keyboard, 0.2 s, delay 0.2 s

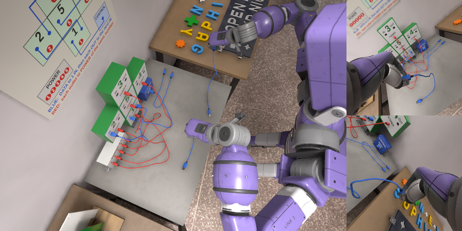R 200 847 682, 7 94 34, -98 0 21, 1, tips 16 37 124, 16 61 125, 6 45 63, -10 43 55. L 81 759 218, 1 100 1, 88 0 -48, 2, tips 14 -35 124, 16 -60 126, 7 -45 63, -11 -43 55. Base. Camera 1094, -1 93 36, 100 1 0

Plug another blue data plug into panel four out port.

R> x1 L> d7 f21 w16 i1 l1 x2 thumb 1 -1 -1 index 0 1 0
